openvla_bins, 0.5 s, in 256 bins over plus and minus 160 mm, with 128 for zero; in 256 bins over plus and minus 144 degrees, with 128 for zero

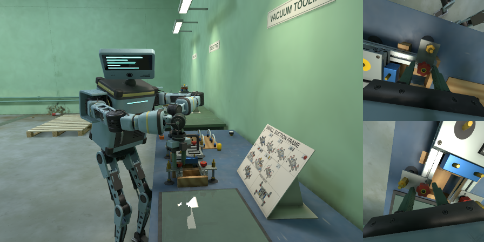R -12 206 1119, 1 98 19, 79 -12 60, 43. L -40 134 1460, 1 98 21, -12 -21 97, 43. Base. Camera 529, -1 -98 -20

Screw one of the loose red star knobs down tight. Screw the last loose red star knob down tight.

128 128 128 128 74 117 99 128 128 128 128 74 116 99 128 128 128
